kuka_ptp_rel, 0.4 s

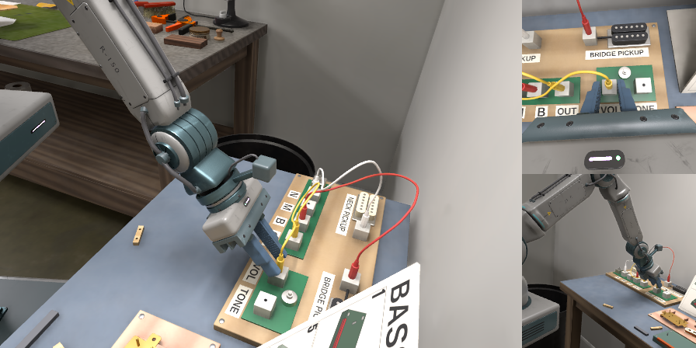R joints 19 48 2 100 11 -7 -12, 699 -200 59, 61 -20 -77, -30 -95 0, 26. Torso joints 547. Camera 660 -571 474, 2 82 -57, 100 3 7

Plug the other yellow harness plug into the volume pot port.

PTP_REL {A1 0.04, A2 -3.61, A3 0.08, A4 3.76, A5 -0.02, A6 -0.16, A7 0.13}
